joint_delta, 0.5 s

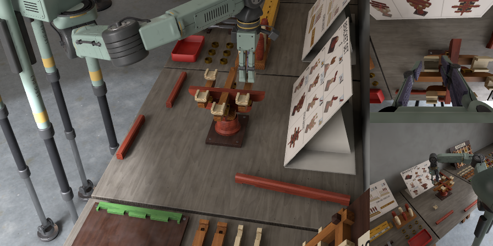R joints 30 109 -85 96 -71 93 50, 710 175 187, 0 1 -100, 29 -96 -1, 44. Torso joints 586. Base. Camera 1242 -910 939, -46 64 -61, 84 53 -8

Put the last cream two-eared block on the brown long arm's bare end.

R493528546615541494622500
